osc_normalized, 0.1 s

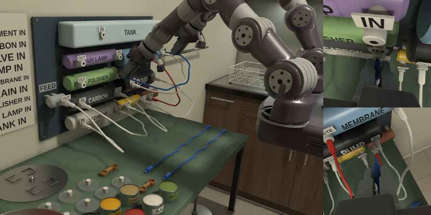R 573 -121 1205, 61 -19 -77, -27 -96 2, 12. L 675 90 1121, 63 13 -76, -1 -99 -17, 12. Base. Camera -69 1041 1398, 49 -81 -32, -85 -53 6

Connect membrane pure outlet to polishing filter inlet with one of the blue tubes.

[0.000, 0.000, 0.000, 0.000, 0.000, 0.000, 1.00, -0.003, -0.002, 0.000, 0.000, 0.000, 0.000, 1.00, 0.000, 0.000, 0.000]
